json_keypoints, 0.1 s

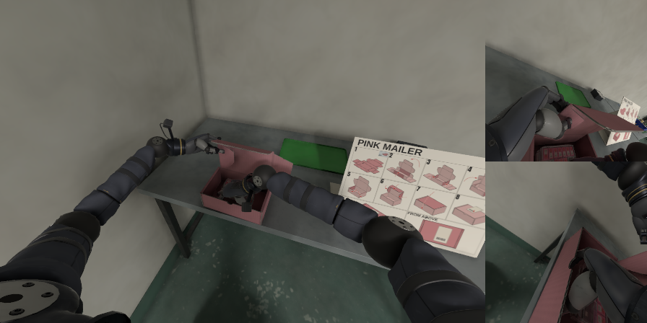R 519 186 17, 6 1 -100, 7 100 1, 79, tips 14 -2 124, 24 93 125, 6 92 125, -10 41 65, -21 40 59. L 630 261 188, -2 -96 -28, -100 2 0, 3, tips 14 -41 122, 23 -59 124, 6 -60 124, -10 -43 56, -22 -42 51. Base. Head 17 41. Camera 130 26 600, 72 23 -65, 30 -95 0
{"right": {"points": [512.8, 185.0, 136.5, 515.8, 136.7, 16.0, 523.1, 235.7, 17.4], "thumb": [14.2, -1.9, 123.7], "index": [24.0, 92.5, 125.2], "middle": [5.9, 92.3, 124.9], "ring": [-9.5, 40.7, 65.1], "little": [-20.8, 39.7, 58.8]}, "left": {"points": [631.9, 375.9, 221.2, 618.6, 260.9, 187.7, 641.4, 260.5, 187.6], "thumb": [13.7, -41.4, 121.8], "index": [23.0, -58.9, 123.9], "middle": [6.0, -59.7, 123.8], "ring": [-9.9, -42.5, 55.8], "little": [-21.8, -41.7, 51.2]}, "base": [0.0, 0.0, 0.000], "head": [0.305, 0.709]}

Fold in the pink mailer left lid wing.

{"right": {"points": [512.8, 182.5, 128.2, 515.7, 136.7, 7.5, 522.7, 231.9, 9.3], "thumb": [15.1, 2.0, 124.6], "index": [23.7, 91.3, 125.3], "middle": [6.0, 91.4, 125.2], "ring": [-9.5, 40.7, 64.7], "little": [-20.6, 39.7, 58.9]}, "left": {"points": [639.6, 373.9, 219.3, 624.8, 258.6, 187.6, 644.8, 257.8, 187.7], "thumb": [17.7, -57.4, 115.8], "index": [22.0, -50.9, 121.8], "middle": [6.0, -50.7, 119.8], "ring": [-10.2, -42.3, 55.8], "little": [-21.5, -41.7, 51.2]}}
